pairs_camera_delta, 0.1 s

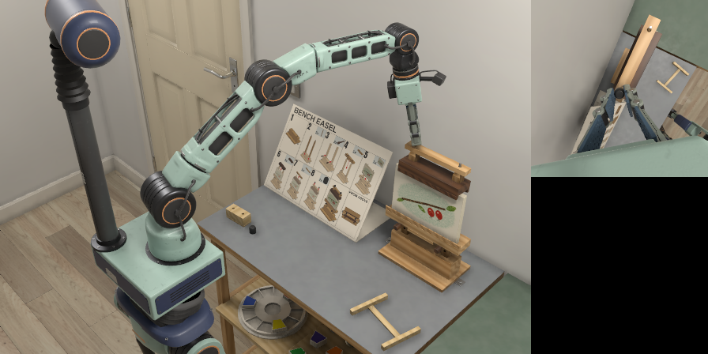R 400 -112 1737, 25 80 54, -14 59 -80, 21. Base. Camera 1350, -4 -81 -58

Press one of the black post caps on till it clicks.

position x=+1 y=+2 z=+2 rotation rx=+0.0 ry=+0.0 rz=-0.1 grip=-21 | base forward=+0 left=+0 turn_left=+0.0
